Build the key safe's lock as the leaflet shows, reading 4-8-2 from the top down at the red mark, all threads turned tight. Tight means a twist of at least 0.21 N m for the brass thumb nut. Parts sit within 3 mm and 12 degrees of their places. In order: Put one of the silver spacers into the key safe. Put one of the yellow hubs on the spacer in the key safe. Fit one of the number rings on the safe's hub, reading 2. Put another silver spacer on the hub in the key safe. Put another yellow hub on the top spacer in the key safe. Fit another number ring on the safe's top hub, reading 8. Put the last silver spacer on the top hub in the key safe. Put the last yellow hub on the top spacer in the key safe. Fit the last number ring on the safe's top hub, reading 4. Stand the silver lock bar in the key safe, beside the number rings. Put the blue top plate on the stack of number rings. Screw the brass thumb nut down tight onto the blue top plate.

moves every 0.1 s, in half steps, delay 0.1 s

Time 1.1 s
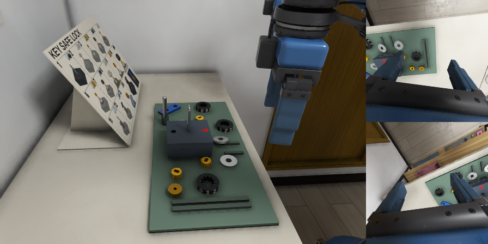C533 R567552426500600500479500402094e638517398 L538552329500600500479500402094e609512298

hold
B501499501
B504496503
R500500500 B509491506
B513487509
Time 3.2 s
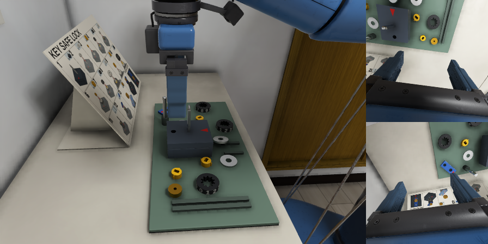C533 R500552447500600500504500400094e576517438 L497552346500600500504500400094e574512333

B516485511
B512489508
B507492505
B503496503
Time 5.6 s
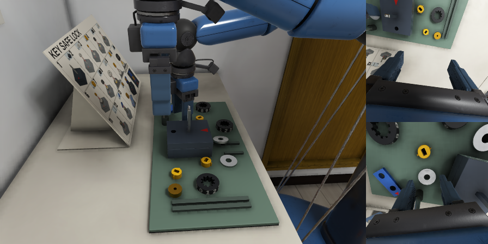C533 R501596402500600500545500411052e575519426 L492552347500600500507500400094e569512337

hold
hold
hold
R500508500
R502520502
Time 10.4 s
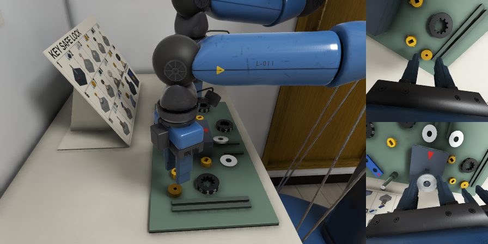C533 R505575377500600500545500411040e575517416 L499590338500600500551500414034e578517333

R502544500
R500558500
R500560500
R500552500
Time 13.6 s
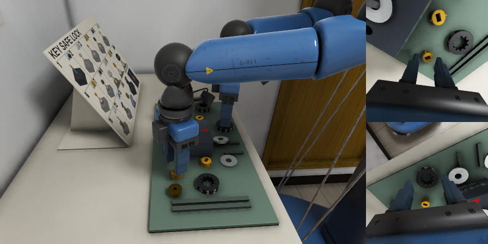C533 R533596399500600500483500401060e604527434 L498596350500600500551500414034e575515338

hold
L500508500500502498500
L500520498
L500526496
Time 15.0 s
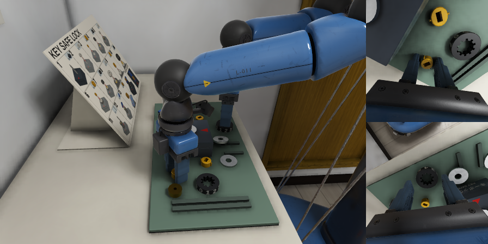C533 R533596399500600500483500401060e604527434 L499603350501600500551500414034e571513338

hold
hold
hold
L500492500
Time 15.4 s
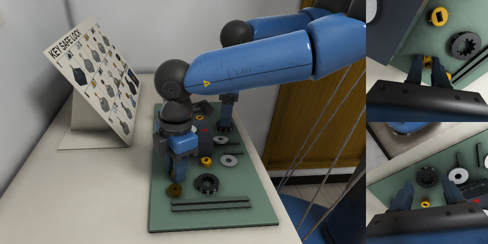C533 R533596399500600500483500401060e604527434 L499603350501600500551500414023e571513338

L500482500
L502462508500508500500
L504438518500520500500
L510418534500538500500
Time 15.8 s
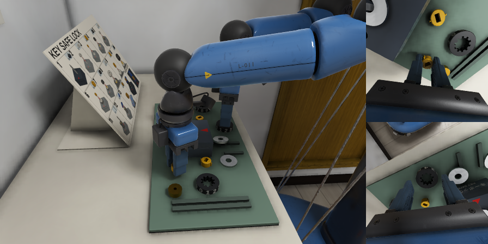C533 R533596399500600500483500401060e604527434 L499594351500600500544500410023e575515338

L514402552500558500500
L518398566500572498500
L518406576500582498500
L518428574500582498500
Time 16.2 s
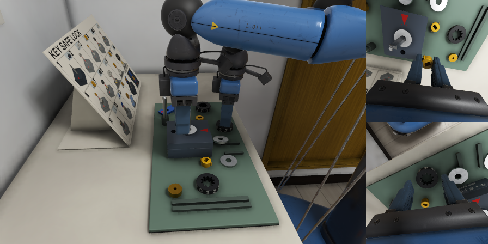C533 R533596399500600500483500401060e604527434 L502573365500600500493500400023e579517342

L516454566500574498500
L512480552500556500500
L508504534500536500500
L506514518500520500500
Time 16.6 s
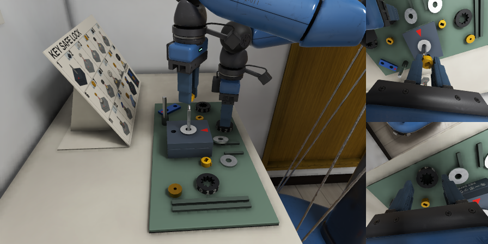C533 R533596399500600500483500401060e604527434 L505568377500600499452500412023e579516347

L502508506500508500500
hold
hold
hold
R500508500 L502500498
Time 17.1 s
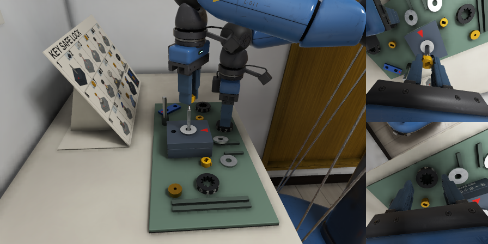C533 R533596399500600500483500401060e604527434 L505569377500600499449500414023e579516347

R502518500 L502504496
R502526500502500500500 L502510498
R500528500 L500516500
R500520500 L500522500
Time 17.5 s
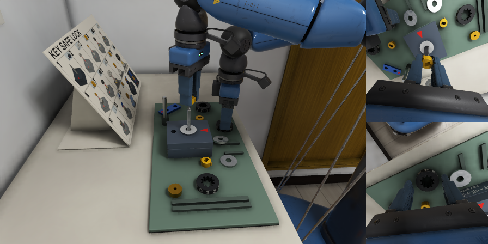C533 R533600399500600500483500401060e603527434 L506571377500600499449500414023e579516347

R500512500 L500526500
L500532500
L502536500
L500546500
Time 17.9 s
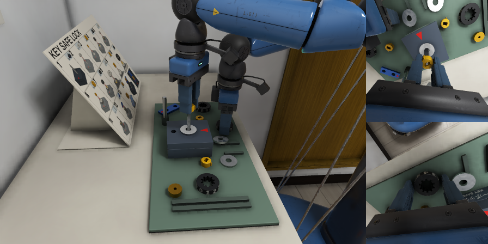C533 R533603399500600500483500401060e603527433 L506577377501600499449500414023e579516347

L500552500
L500546500
L500534500
L500518500
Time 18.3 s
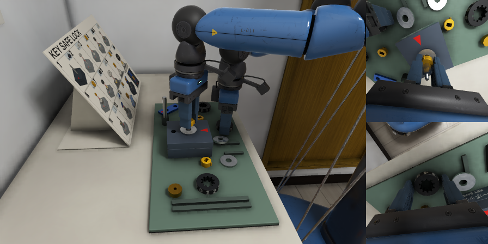C533 R533603399500600500483500401060e603527433 L506588377501600499449500414023e578515347

hold
hold
R500500500500500500476 L500498500500500500510
L500500500500500500509
L500500500
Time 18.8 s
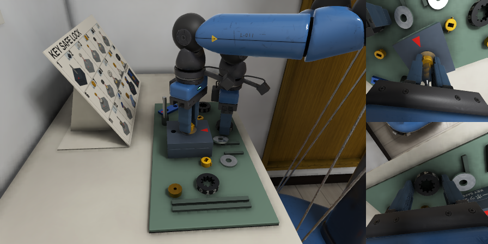C533 R533603399500600500483500401060e603527433 L506589377500600499449500414023e578515347

hold
hold
hold
L502496500
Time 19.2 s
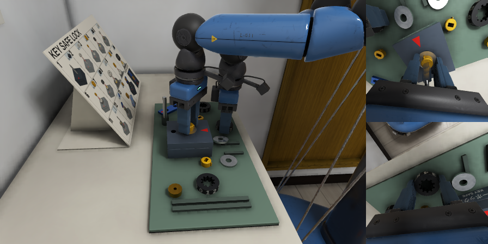C533 R533603399500600500483500401049e603527433 L505589377500600499449500414032e578515347

L500486500
L502470498500502500500
L508446494500506500500
R500496500 L516428486500514500520
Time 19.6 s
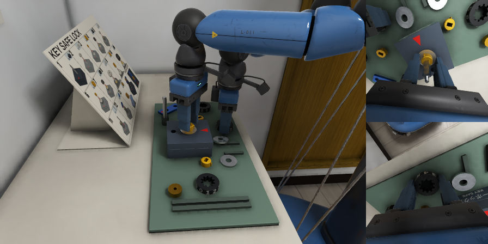C533 R533603399500600500483500401049e603527433 L506582376500600499447500415032e580517347

R498486498500496500500 L532430468500530500500
R496472494500490500500 L550452452500546498500
R486446486500474500500 L566494438500560498500
R474422478500454500500 L574536430500566500500
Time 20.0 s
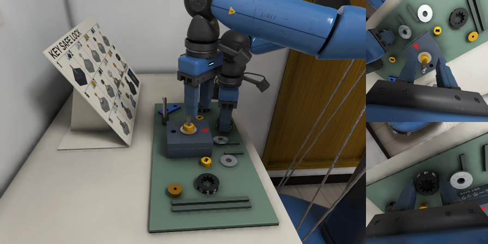C533 R532598398500600500489500401049e602527433 L514572369500600500427500432052e591522340

R460402468500436500500 L572566432500564500500
R452394462500420498500 L562578442500558500500
R446404458500414498500 L542564460500542500500
R446420458500412500500 L524540476500524500500
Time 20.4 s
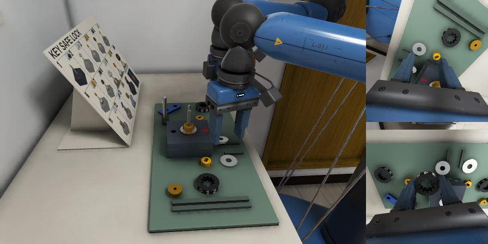C533 R523576391500600500541500409049e591525427 L529586355500600500404500472052e607527334

R446444458500410500500 L512518490500510500500
R448470460500412500500
R454488462500420500500 L500498500
R460500468500432502500
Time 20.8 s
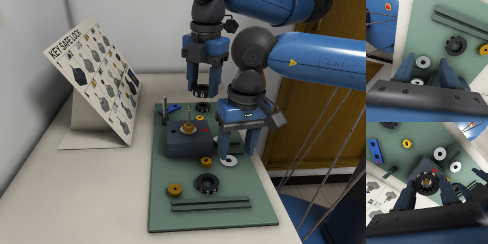C533 R511566382500600500589500455049e579519419 L531590353500600500402500479052e609527333

R472512476500452502500
R484518486500470500500
R494512494500486500500
R498502500
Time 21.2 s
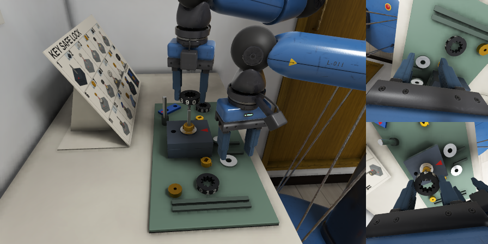C533 R505569377500600500599500486049e575517416 L531589353500600500402500479052e609527333

hold
hold
hold
hold
R502518500
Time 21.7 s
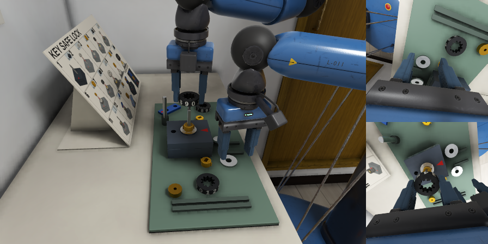C533 R505569377500600500599500486049e575517416 L531589353500600500402500479052e609527333

R502536500
R502552500
R500560500
R500556500
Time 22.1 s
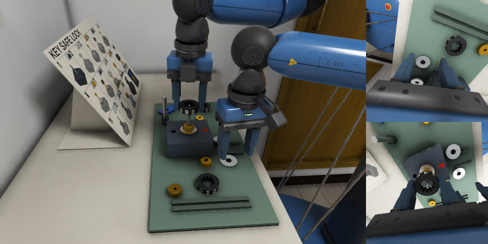C533 R506578377500600500599500486049e575517416 L531589353500600500402500479052e609527333

R500546500
R500536500
R500526500
R500514500
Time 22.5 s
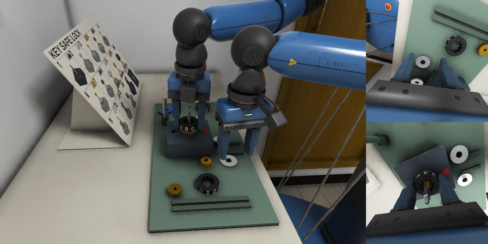C533 R505588377500600500599500486049e574516416 L531589353500600500402500479052e609527333

hold
hold
R502500500500498500510
hold
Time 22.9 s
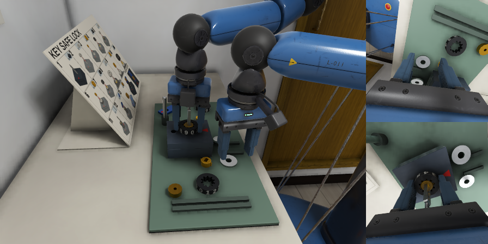C533 R505589377500600500599500486049e574516416 L531589353500600500402500479052e609527333

hold
hold
hold
hold
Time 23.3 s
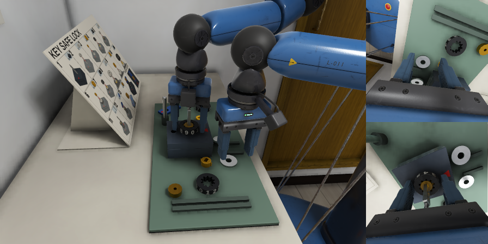C533 R506589377500600500599500487059e574516416 L531589353500600500402500479052e609527333

R500496500
R500486500
R500474502500502500500 L500502502
R502464510500508500500 L500512518
R506462524500518500500 L498522534500502500500
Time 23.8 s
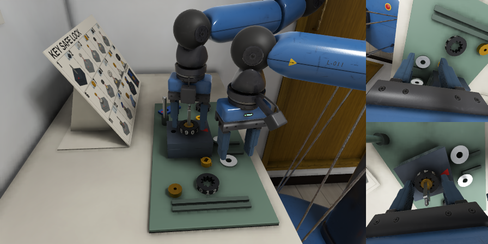C533 R506585377500600500599500485059e575517417 L531590354500600500402500479052e608527333

R514476548500540500500 L498526540
R520492572500560500500 L498526538
R526498594500576500500 L498516524
R530502606500586500500
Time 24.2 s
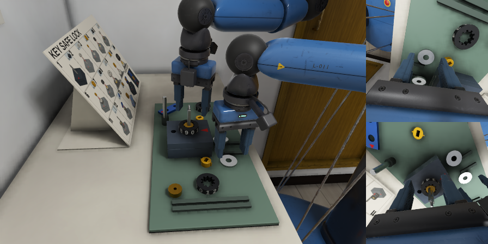C533 R509581390500600500587500452059e583522425 L530596362500600500402500480052e605526335

R530512610500590500500
R530526608500590500500
R528548600500584498500
R524564588500574498500
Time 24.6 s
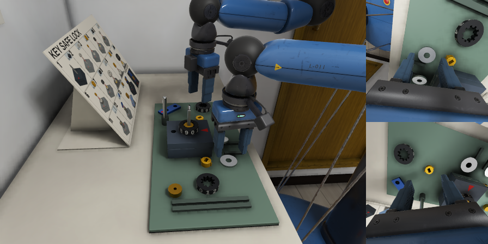C533 R516585414500600499537500407059e594526434 L530596362500600500402500480052e605526335

R516556562502552500500
R510538538502530500500
R506518516502514500500
hold
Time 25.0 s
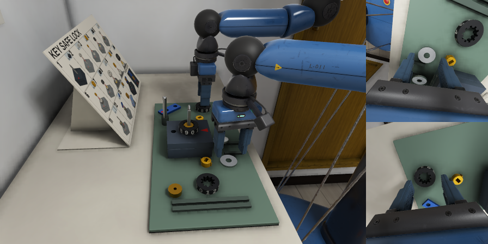C533 R519596426500600500502500400059e598526436 L530596362500600500402500480052e605526335

hold
hold
L502510500
L502520500
